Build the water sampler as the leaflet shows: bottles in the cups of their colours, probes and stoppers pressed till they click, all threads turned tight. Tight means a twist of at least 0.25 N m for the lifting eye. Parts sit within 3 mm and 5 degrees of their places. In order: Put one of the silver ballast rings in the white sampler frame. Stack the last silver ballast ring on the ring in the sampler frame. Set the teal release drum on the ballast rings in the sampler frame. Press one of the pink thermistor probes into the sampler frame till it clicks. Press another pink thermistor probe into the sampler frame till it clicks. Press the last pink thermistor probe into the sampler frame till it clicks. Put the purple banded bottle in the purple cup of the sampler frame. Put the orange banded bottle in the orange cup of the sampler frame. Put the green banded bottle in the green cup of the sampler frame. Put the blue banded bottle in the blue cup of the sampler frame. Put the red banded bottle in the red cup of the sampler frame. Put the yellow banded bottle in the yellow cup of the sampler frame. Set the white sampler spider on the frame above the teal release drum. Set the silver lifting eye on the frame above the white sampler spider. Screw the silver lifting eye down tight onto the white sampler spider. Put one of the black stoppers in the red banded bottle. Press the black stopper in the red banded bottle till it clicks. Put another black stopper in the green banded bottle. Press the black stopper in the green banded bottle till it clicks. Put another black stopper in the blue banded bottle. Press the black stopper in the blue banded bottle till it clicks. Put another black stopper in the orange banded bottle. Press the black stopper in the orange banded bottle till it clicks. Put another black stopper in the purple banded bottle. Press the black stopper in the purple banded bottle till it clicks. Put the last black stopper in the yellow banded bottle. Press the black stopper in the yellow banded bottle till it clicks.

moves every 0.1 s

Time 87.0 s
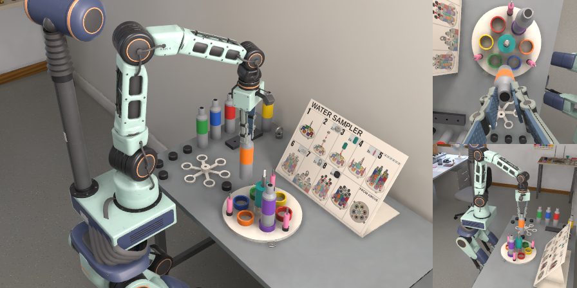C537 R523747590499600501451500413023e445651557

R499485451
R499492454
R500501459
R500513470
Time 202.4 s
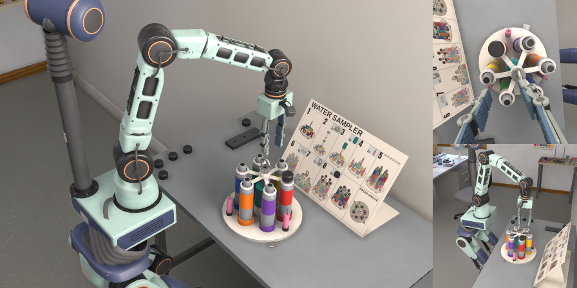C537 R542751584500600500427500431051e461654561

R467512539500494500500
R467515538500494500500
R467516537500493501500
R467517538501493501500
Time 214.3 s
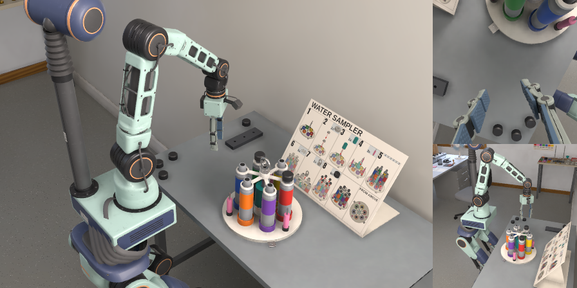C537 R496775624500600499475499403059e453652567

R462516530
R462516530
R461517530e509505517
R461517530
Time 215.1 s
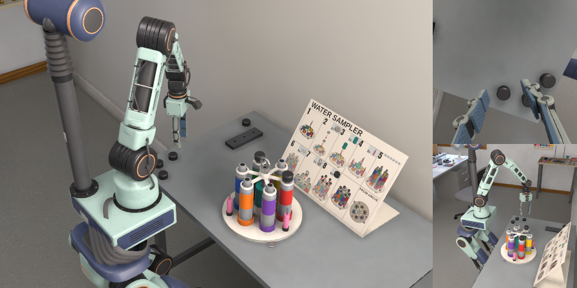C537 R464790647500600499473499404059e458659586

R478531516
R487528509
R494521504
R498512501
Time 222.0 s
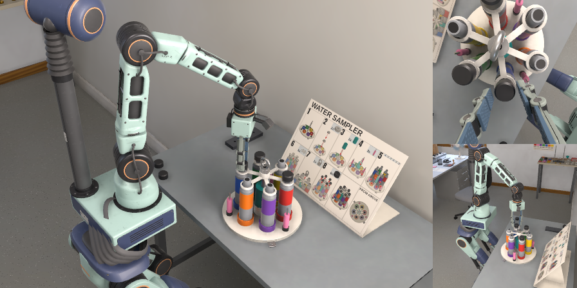C537 R519765585499600501476501403045e448651558

R499488500
R500494500
hold
hold
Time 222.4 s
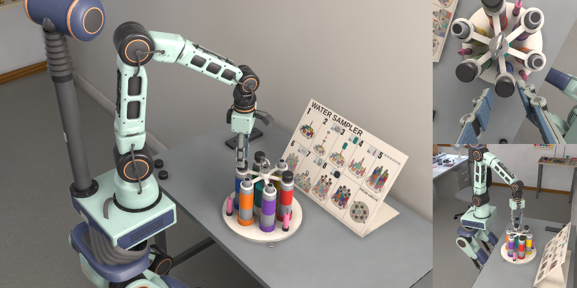C537 R519763585499600501476501403045e446651557

R500500500500500500469
hold
hold
hold
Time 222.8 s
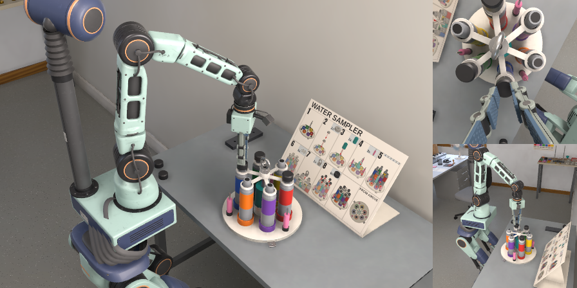C537 R519763585499600501476501403016e446651557

hold
hold
R500501500
R500504500
R500507500
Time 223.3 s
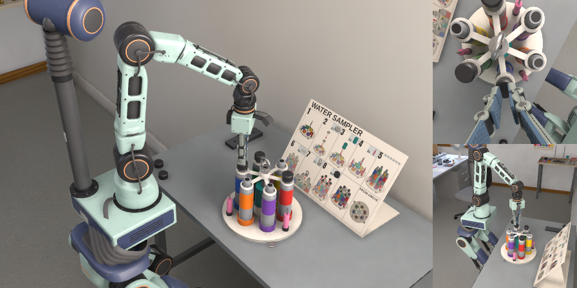C537 R519763585499600501476501403014e447651557

R500509500
R499511500
R500514500
R500516500
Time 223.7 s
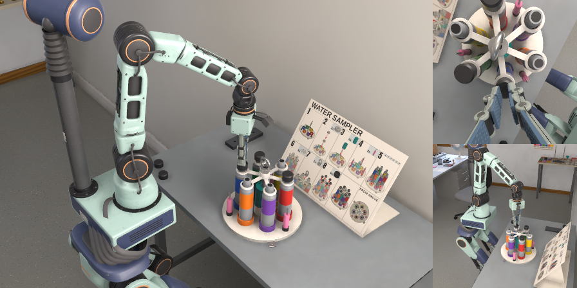C537 R519764584500600501476501403014e447651557

R500516500
hold
hold
R497501501
R494489503500501501500
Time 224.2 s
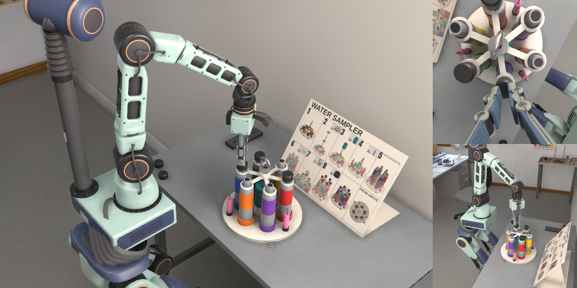C537 R518764585499600501476500403014e447651557

R485489509499501499500
R479497513
R484503510
hold
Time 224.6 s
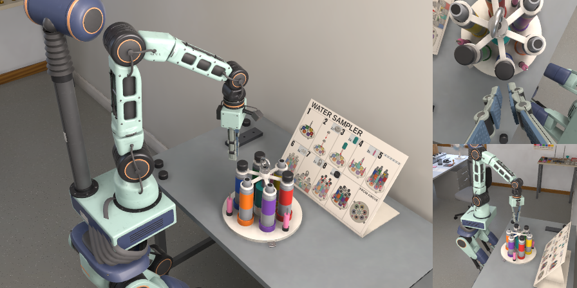C537 R512762589500600499475500403014e441650556

hold
hold
hold
R492504505500501499540e497500495
R475511515500502498540
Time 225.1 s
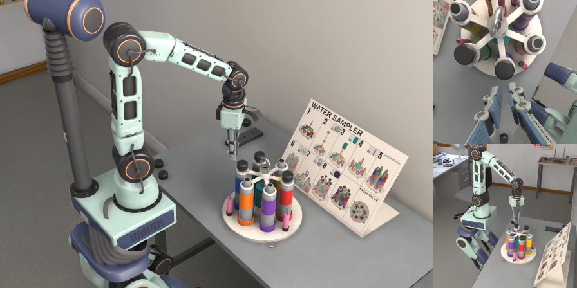C537 R512762589500600500475500403014e440650555

R461517524500502497540
R457520526499503496539
R456520526499503497500e493501493
R456520526499503497500e498500495
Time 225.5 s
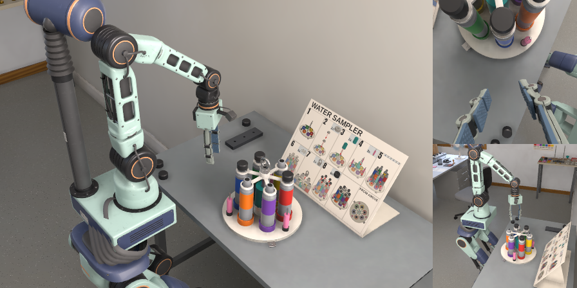C537 R492771600505600498471499404059e435650552

R457520526499503497500e502500501
R456520527499503497500e507500507
R455521528500503497500e509500514
R456521527500503497500
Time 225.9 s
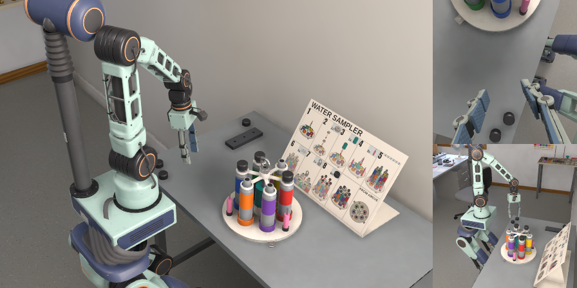C537 R473779611512599495467499406060e437650555

R457522526499503497500
R457525526499503498500
R461529524500503498500
R468533519500503499500
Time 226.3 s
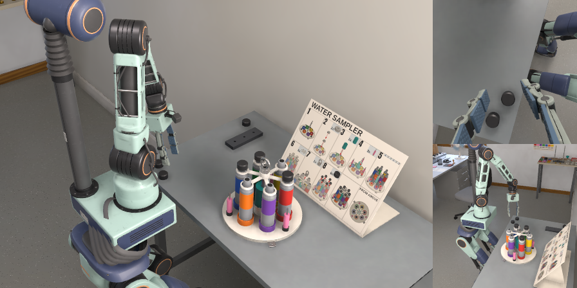C537 R457789620516598492463498407060e442652571

R476534514500502499500
R487530508500502500500
R495520503
R499509500
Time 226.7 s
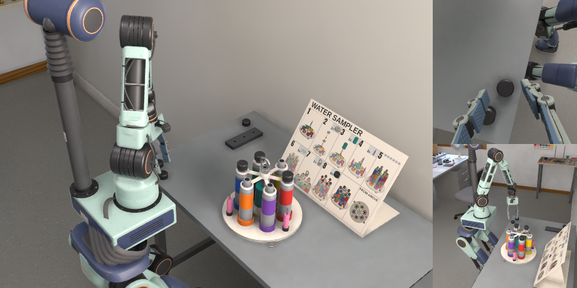C537 R448802624518598490460498408060e444657588

R500502499
R500500500
hold
R500504501500500499500
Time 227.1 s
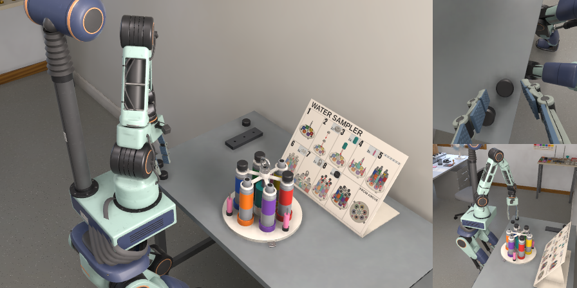C537 R448803624517598491460498408060e444657588

R500513501
R500519501
R500519500
R500514500
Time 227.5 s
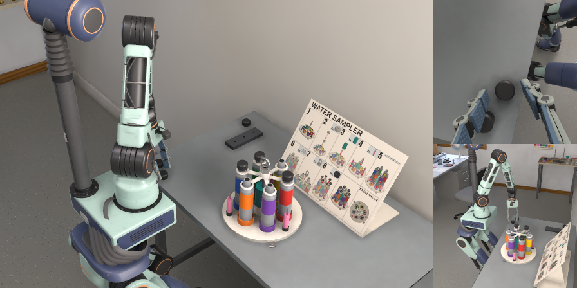C537 R448809625518598490460499408060e444661596

R500507500
hold
hold
R500500500500500500460
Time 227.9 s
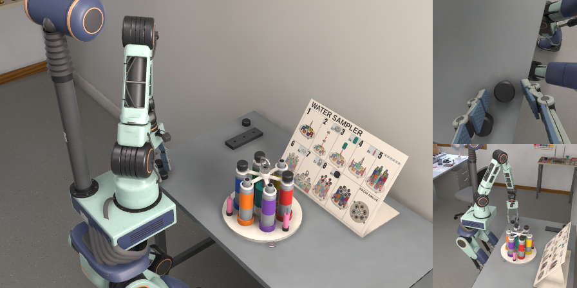C537 R448812624518598491460499408060e444662597

R500500500500500500460
R500500500500500500460
R500500500500500500460
R500500500500500500460
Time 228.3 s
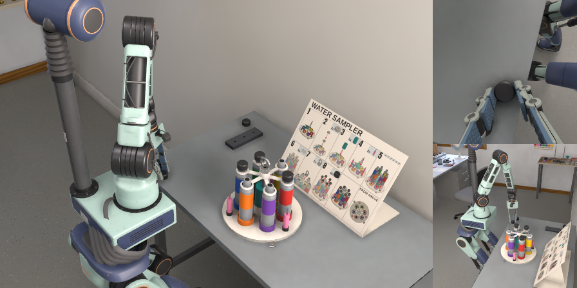C537 R448812624518598491460499408035e444662597

hold
hold
hold
Re494500500
hold
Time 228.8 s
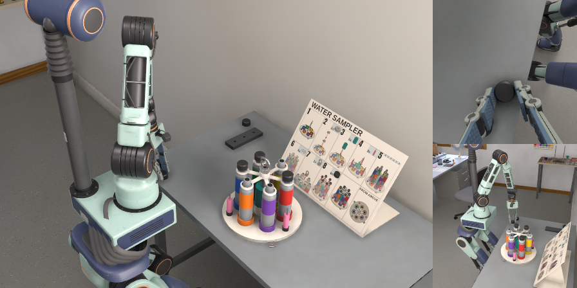C537 R448812624518598491460499408034e443662597

Re490499500
R500497500
R500488500
R502476499
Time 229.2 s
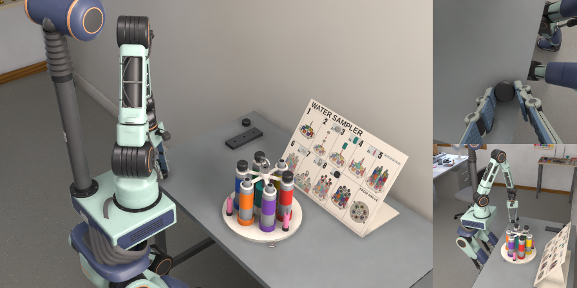C537 R448810625519598491460499408034e440660595

R506464497
R510457494
R517456490500499499500
R524457486
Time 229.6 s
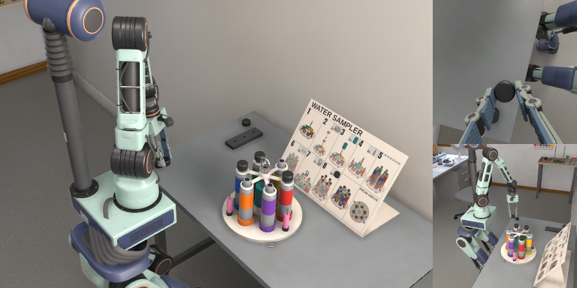C537 R452792623519598492461500408034e441653575

R530460481
R534465477
R537471475
R539476473
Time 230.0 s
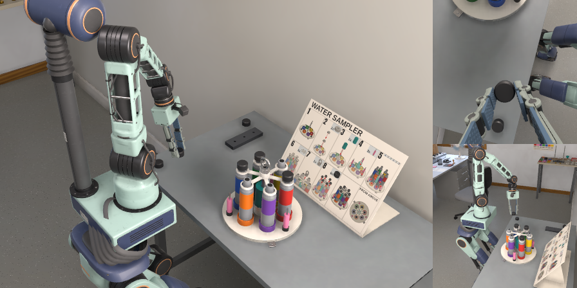C537 R466777614518598493461500408034e437650554

R540479471498499499500
R540482469
R541484467
R540487466
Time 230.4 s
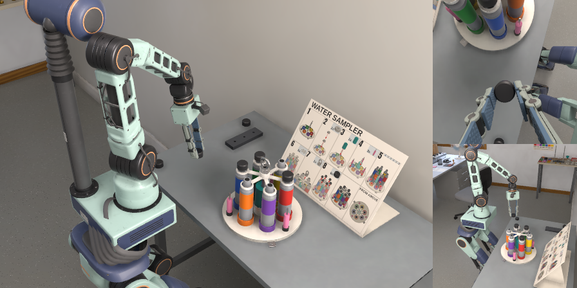C537 R484769601518598492462500407034e433651543

R539488464
R538489463499500499500e497502488
R538490463
R538490463499499499500
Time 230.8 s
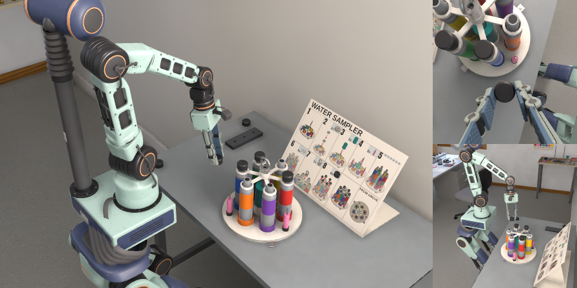C537 R500764586518598493463500407034e431652538

R538489463
R537490464
R534492468
R529496474
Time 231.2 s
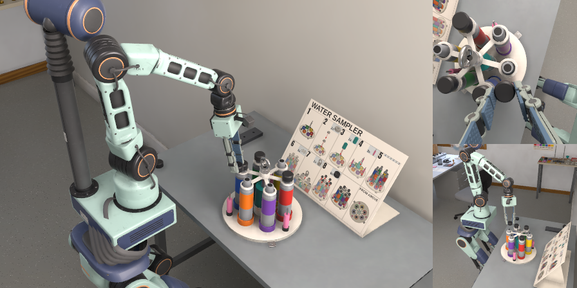C537 R515759572518598493464500407034e432652539

R521503482
R513509490
hold
R502502499500500500500
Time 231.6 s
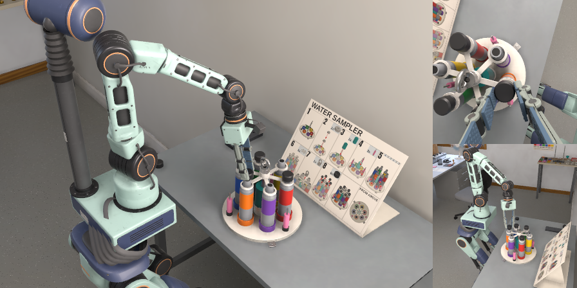C537 R522761566519598492463500407034e436651543

hold
hold
R499504500
R498508500
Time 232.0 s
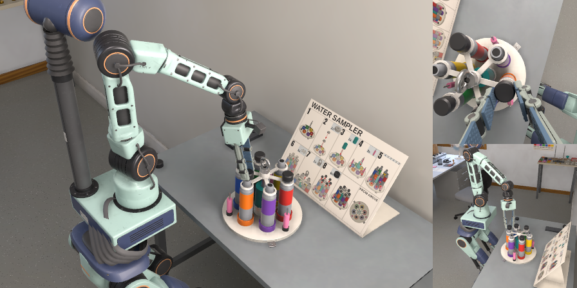C537 R522762566518598493463500407034e436651543

R499508500
R500507500
R500507500
R500507500
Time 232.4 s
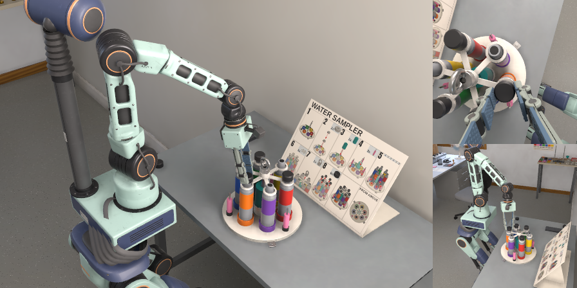C537 R521765566518598492463500407034e437651545

R500505500
R500504500
hold
hold
hold
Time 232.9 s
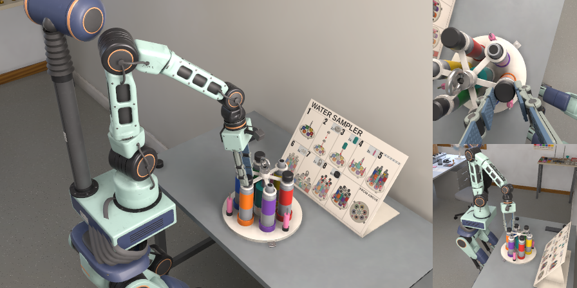C537 R521767566519598492463500407034e438650546

R500501500500500500510
hold
hold
hold
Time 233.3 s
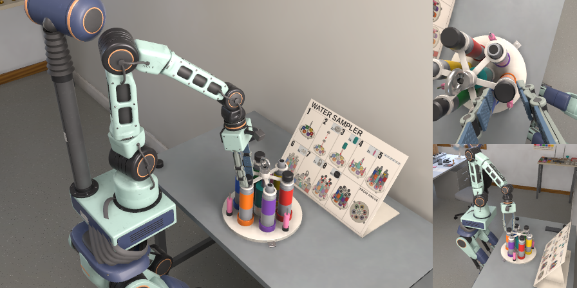C537 R521767566519598492463500407045e438650546

R501495499
R502487499
R504485499
R504491498
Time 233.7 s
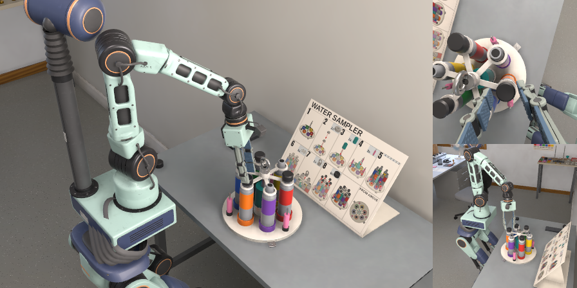C537 R522763566519598493463500407045e437651545

R503497498
hold
hold
R500500500500500500469
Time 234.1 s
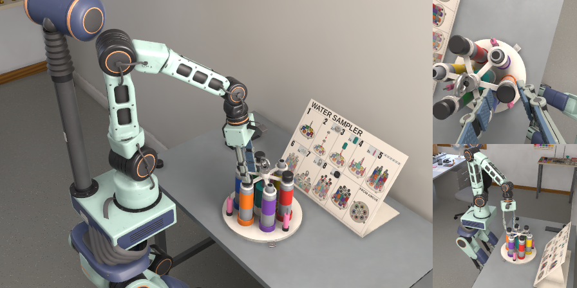C537 R523762565518598493463500407045e437651545

hold
hold
hold
hold
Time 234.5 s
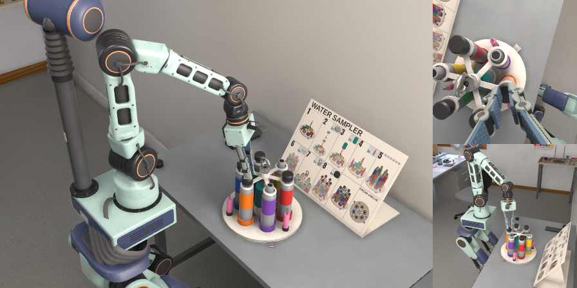C537 R523762565518598493463500407014e437651545

hold
hold
R500503500
R500507500
R500510500
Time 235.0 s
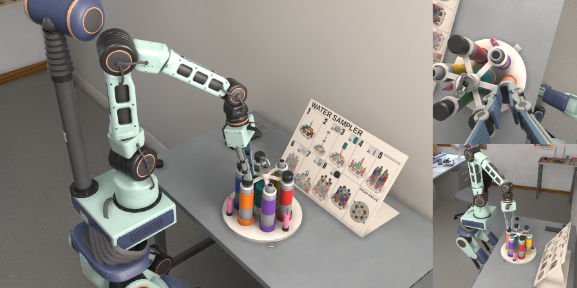C537 R523763565519598493463500407014e438651545

R500512500
R500514500
R500516500
hold
hold
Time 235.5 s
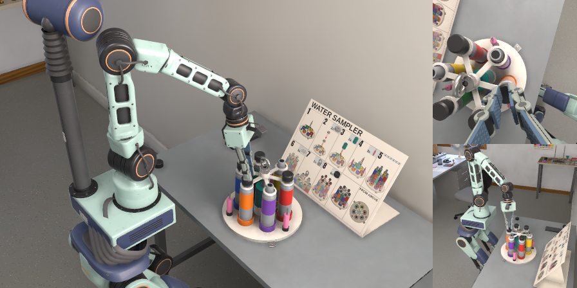C537 R523763565519598493463500407014e438650546

R499499501
R497484503
R492478508500500500500
R483485515
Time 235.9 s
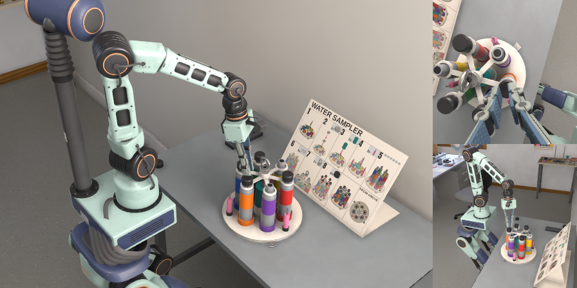C537 R521758567518598493463500407014e435651542

R476500524501500501500e493502488
R470510530501500502540e497501492
R467515533501500502540e500500499
R466518535501501503540e502499503
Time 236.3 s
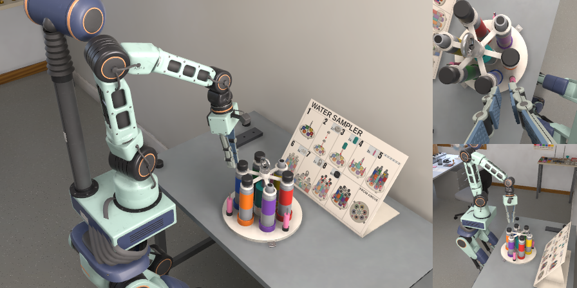C537 R511760577516598493463500407017e433652539

R465519535501501503538
R465519534502500503500
R465519535502500503500
R465519535502500504500
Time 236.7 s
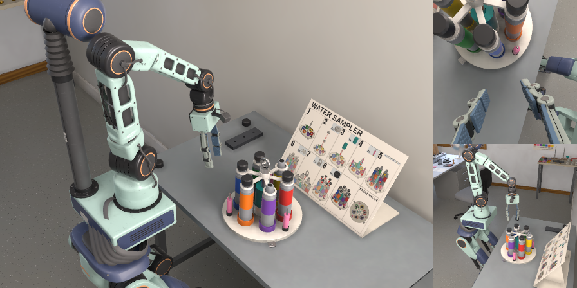C537 R493769594513599494462499407059e435651543

R465519535502500504500
R465519534502500503500
R465520535502501503500
R465520536502501504500
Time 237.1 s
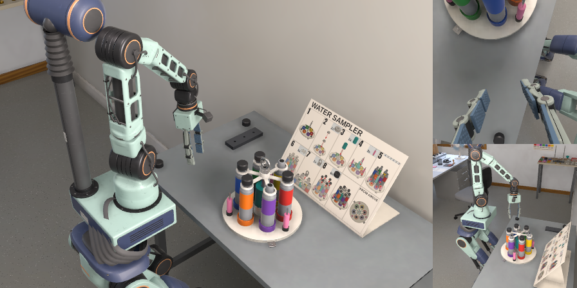C537 R478778608509599495462499408059e439650553

R465519536503500504500
R465518535503500503500
R465519535502500503500
R466519536502500504500
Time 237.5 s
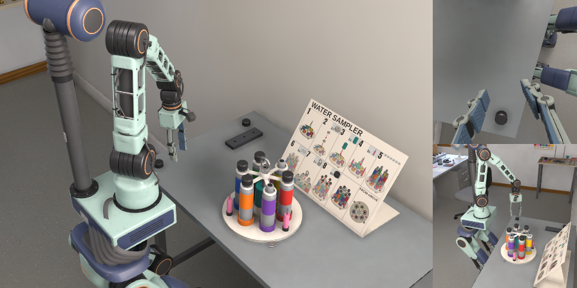C537 R462786623505600497461499408059e442651567

R466520536
R466520535502501503500
R469524531502501503500
R476526524
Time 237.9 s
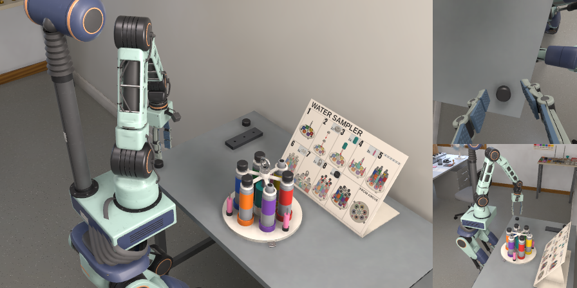C537 R449794635502600498460499408059e443655583

R484525516502500502500
R492520509
R498511503
hold
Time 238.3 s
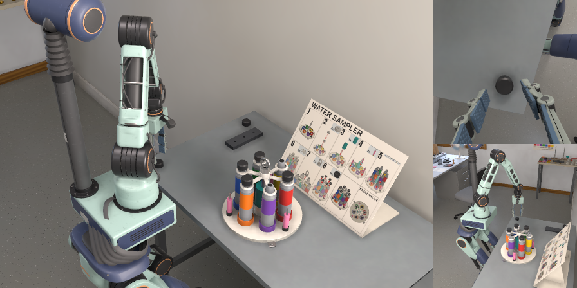C537 R443804641500600499460499408059e443659593

hold
R501500500
hold
hold
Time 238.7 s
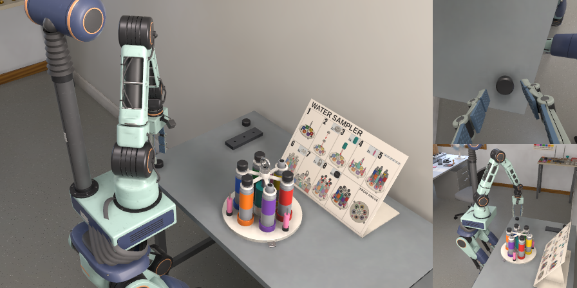C537 R444804641500600499460499408059e443659593

R500509500
R499518501
R499521501
R500517501
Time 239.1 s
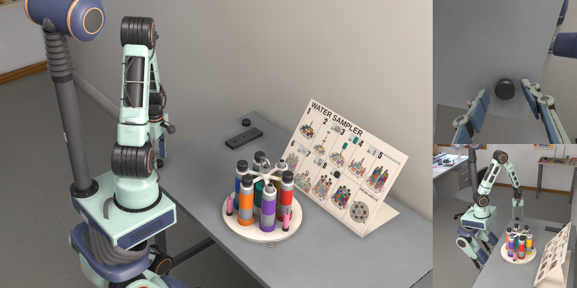C537 R443811641500600499460499408059e443662599

R500510500
hold
hold
R500500500500500500460
